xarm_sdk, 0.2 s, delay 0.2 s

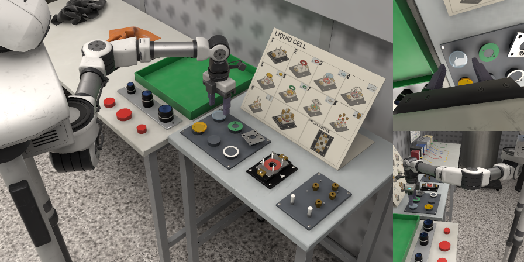R 747 233 62, 0 0 -100, 26 -97 0, 62. Base. Camera 188 -878 1006, 30 70 -64, 91 -42 -4
arm.set_servo_cartesian([746.7, 233.3, 62.2, -179.9, -0.1, 14.9])
arm.set_gripper_position(482)
base.move(0.0, 0.0, 0.0)

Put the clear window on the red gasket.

arm.set_servo_cartesian([746.8, 233.4, 43.7, -179.9, -0.1, 14.9])
base.move(0.1, 0.0, 0.0)
